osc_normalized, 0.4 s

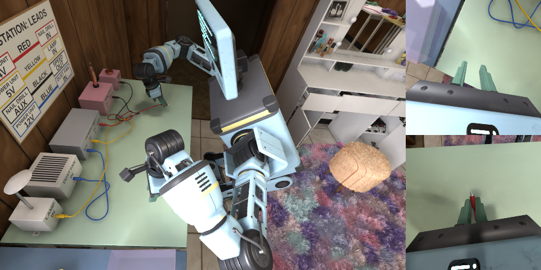R 453 -163 43, -41 -11 -91, -24 97 -1, 11. L 422 393 142, 18 6 -98, 31 -95 0, 30. Base. Camera 348 698 729, -10 -69 -72, -99 0 14

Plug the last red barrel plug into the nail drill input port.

[0.127, 0.034, 0.169, -0.003, -0.007, -0.700, 1.00, 0.000, 0.000, 0.000, 0.000, 0.000, 0.000, 0.46, 0.000, 0.000, 0.000]
